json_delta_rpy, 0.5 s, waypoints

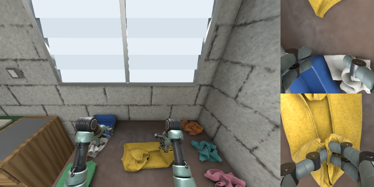R 538 -157 84, 8 11 -99, 100 0 8, 0, tips 0 -6 143, 12 8 145, -12 9 145. L 552 220 162, 37 -13 -92, -79 47 -39, 50, tips 0 34 145, 12 -33 146, -12 -33 147. Base. Head 0 28. Camera 145 1 712, 88 0 -47, 0 -100 0

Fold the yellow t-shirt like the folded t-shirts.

{"right": {"position": {"x": 0.6, "y": 0.2, "z": -0.4}, "thumb": {"thumb_x": 0.0, "thumb_y": 23.4, "thumb_z": -14.9}, "index": {"index_x": 0.0, "index_y": -19.8, "index_z": -10.0}, "middle": {"middle_x": 0.0, "middle_y": -20.7, "middle_z": -10.2}}, "left": {"position": {"x": 0.6, "y": 0.3, "z": -0.4}, "rotation": {"roll": -0.1, "pitch": 0.0, "yaw": 0.0}, "grip": 0.40, "thumb": {"thumb_x": 0.0, "thumb_y": -0.3, "thumb_z": 0.0}, "index": {"index_x": 0.0, "index_y": 0.3, "index_z": 0.0}, "middle": {"middle_x": 0.0, "middle_y": 0.3, "middle_z": 0.0}}, "base": {"forward": -1.1, "left": 113.4, "turn_left": 0.1}, "head": {"pan": 0.0, "tilt": 0.1}}
